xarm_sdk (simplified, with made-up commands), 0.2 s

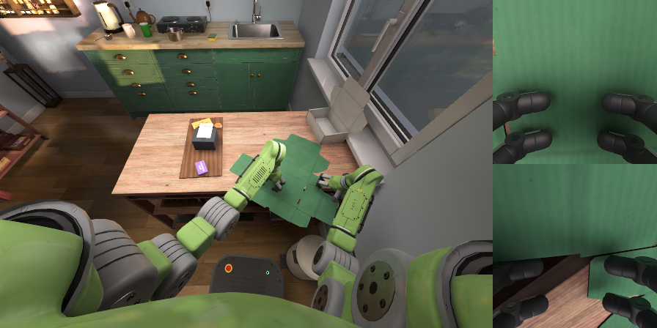R 503 -351 785, 31 12 -94, 42 88 24, 49, tips 18 -33 132, 18 32 131, -18 32 131, -18 -32 131. L 498 -75 782, -2 -6 -100, -47 -88 6, 40, tips 18 28 131, 18 -28 131, -18 -27 131, -18 28 131. Base. Camera 105 4 1518, 57 5 -82, 9 -100 0
right.set_servo_cartesian([503.5, -351.5, 785.0, 165.5, 12.9, 151.3])
right.set_gripper_position(327)
right.move_thumb(18.4, -32.9, 131.5)
right.move_index(18.4, 31.6, 130.7)
right.move_middle(-18.4, 31.6, 130.7)
right.move_ring(-18.4, -31.6, 130.7)
left.set_servo_cartesian([497.7, -75.2, 782.3, 176.3, -0.4, -28.3])
left.set_gripper_position(271)
left.move_thumb(18.4, 28.3, 130.9)
left.move_index(18.4, -27.8, 130.7)
left.move_middle(-18.4, -27.3, 130.5)
left.move_ring(-18.4, 27.8, 130.5)
base.move(0.0, 0.0, 0.0)

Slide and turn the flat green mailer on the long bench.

right.set_servo_cartesian([484.6, -347.3, 785.1, 165.5, 12.8, 148.3])
right.set_gripper_position(325)
right.move_thumb(18.3, -31.8, 131.3)
right.move_index(18.4, 31.8, 130.7)
right.move_middle(-18.4, 31.8, 130.7)
right.move_ring(-18.4, -31.8, 130.7)
left.set_servo_cartesian([488.7, -71.0, 777.6, 176.1, 0.0, -30.8])
left.set_gripper_position(279)
left.move_index(18.4, -29.3, 131.7)
left.move_middle(-18.4, -28.6, 131.7)
left.move_ring(-18.4, 28.0, 130.6)
base.move(-0.1, 0.2, 0.0)
